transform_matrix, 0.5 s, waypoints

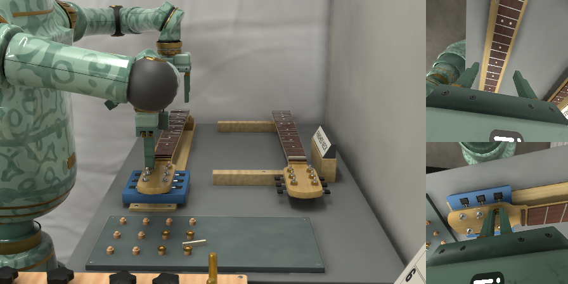R 321 34 55, 0 -1 -100, -6 100 -1, 12. L 343 313 141, 0 0 -100, 100 0 0, 75. Base. Camera 502 -1183 469, -3 96 -29, 100 3 -1
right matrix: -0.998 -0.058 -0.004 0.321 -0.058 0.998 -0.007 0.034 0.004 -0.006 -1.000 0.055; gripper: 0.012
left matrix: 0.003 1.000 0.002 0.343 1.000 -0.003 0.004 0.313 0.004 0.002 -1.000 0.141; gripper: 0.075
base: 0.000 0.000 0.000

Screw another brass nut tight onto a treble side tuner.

right matrix: -0.517 0.856 0.001 0.322 0.856 0.517 -0.005 0.034 -0.005 -0.002 -1.000 0.054; gripper: 0.000
left matrix: 0.000 1.000 0.005 0.344 1.000 0.000 -0.004 0.313 -0.004 0.005 -1.000 0.140
